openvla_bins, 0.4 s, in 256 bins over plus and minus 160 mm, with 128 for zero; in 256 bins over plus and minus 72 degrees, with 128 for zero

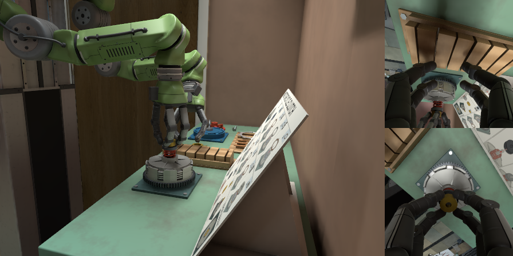R -58 29 689, -2 97 22, 56 20 -81, 12, tips 18 -14 146, 18 14 146, -18 14 146, -18 -13 147. L -12 28 862, -6 97 -22, 100 4 -6, 41, tips 19 28 147, 18 -29 146, -18 -28 146, -18 28 146. Base. Camera 306, 2 -97 -23

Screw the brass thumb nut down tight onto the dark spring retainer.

128 128 128 126 202 145 17 128 126 128 128 124 129 128 125 128 128 126 128 128 128 128 128 128 128 82 128 128 128 128 128 128 128 128 128 128 128 128 128 128 128
